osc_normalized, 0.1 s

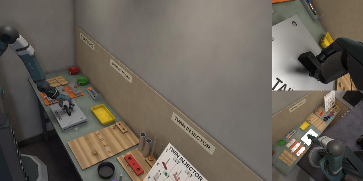R -20 -470 63, -27 -8 -96, 18 -98 3, 11, tips 14 34 124, 20 60 125, 3 61 124. Base. Camera -1217 -342 1069, 73 -39 -57, -39 -91 12

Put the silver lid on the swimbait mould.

[0.000, -0.012, -0.008, 0.007, 0.003, 0.004, 1.00, 0.000, 0.000, 0.000, 0.000, 0.000, 0.000, 0.000, 0.000, 0.000, 0.000, 0.000, 0.000]
